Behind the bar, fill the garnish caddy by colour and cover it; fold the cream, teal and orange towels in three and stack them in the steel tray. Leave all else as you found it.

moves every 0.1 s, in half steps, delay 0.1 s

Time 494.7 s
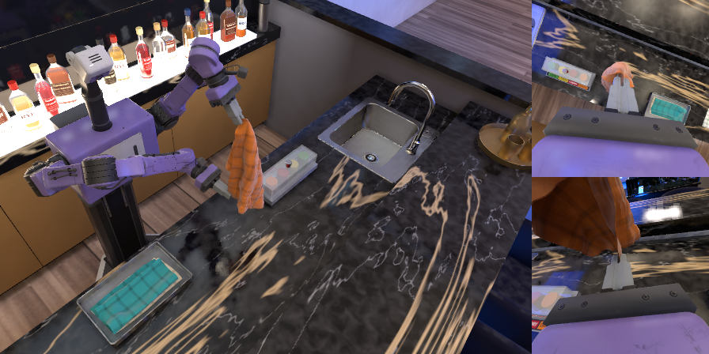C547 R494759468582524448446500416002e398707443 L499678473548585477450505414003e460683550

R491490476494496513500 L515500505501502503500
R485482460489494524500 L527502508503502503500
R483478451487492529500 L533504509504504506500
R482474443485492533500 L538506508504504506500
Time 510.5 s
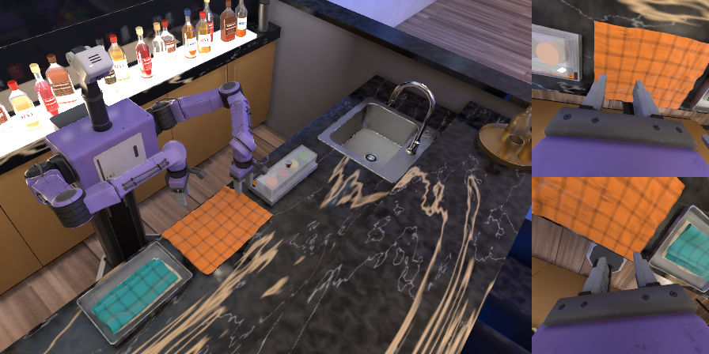C547 R451769471508600494494494400045e387717415 L504771487505600496434500425048e487724572

R530526560505534502500 L524520461503498503500
R536532565506538501500 L527526455
R538536566506540501500 L526530452503498503500
R538542566506538501500 L525536454
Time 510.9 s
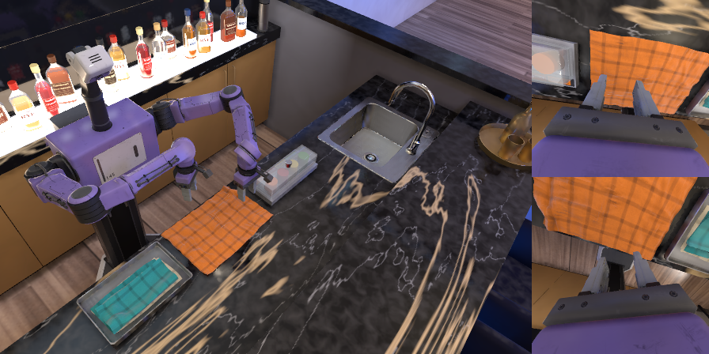C547 R456773480506600495477497403045e393720421 L508774481503600497435500424048e488724566

R538548566505538502500 L522540455501500503500
R539554564505536502500 L521546459501500503500
R540558562504534502500 L518552464
R540560558504532502500 L517556468502500501500
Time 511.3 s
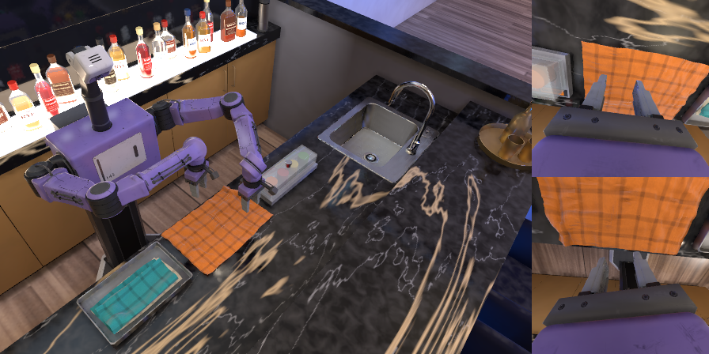C547 R463782492503600498454499411045e403727433 L513782473501600499435500424048e490727555

R539562555504530502500 L513560471502500501500
R537566550504526502500 L512564473
R533572544504524502500 L508572477
R528578535504518502500 L508578482500500500500
